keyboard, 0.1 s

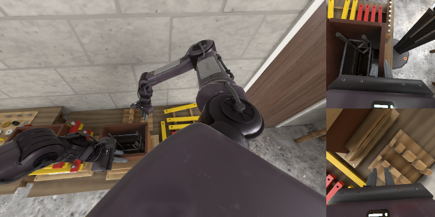R -130 641 402, -16 97 -20, -77 0 64, 21. L -169 509 111, 49 87 4, 8 0 -100, 12. Base. Camera 757, 0 80 60, 100 0 0

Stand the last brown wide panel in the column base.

L> z15
